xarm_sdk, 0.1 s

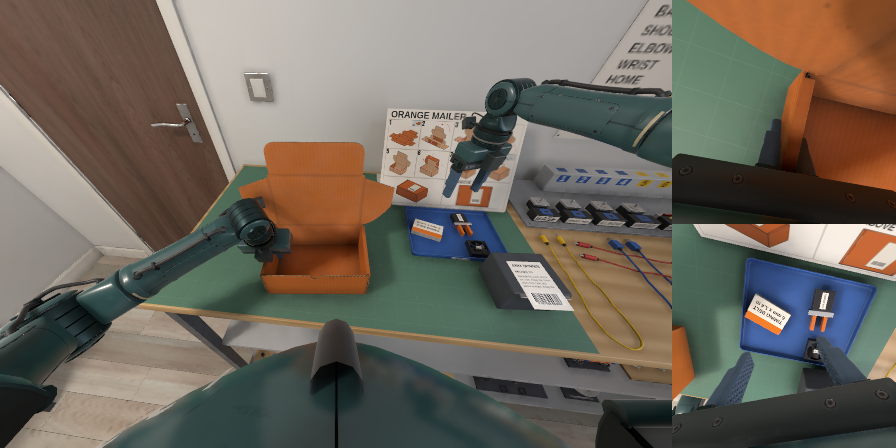R 574 -318 1017, -1 4 -100, 32 -95 -4, 77. L 478 161 873, 33 0 -94, 0 -100 0, 9. Base. Head 0 45. Camera 111 0 1355, 71 0 -71, 0 -100 0
right.set_servo_cartesian([573.8, -318.0, 1016.9, -177.9, -0.3, 18.6])
right.set_gripper_position(597)
left.set_servo_cartesian([477.9, 160.8, 873.2, -179.8, -19.5, -0.2])
left.set_gripper_position(70)
base.move(0.0, 0.0, 0.0)
head.move(0.1, 45.0)

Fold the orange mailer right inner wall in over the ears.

right.set_servo_cartesian([580.3, -300.3, 998.8, -177.9, -3.6, 34.6])
right.set_gripper_position(595)
left.set_servo_cartesian([477.0, 161.2, 871.4, -179.9, -19.5, -0.2])
left.set_gripper_position(0)
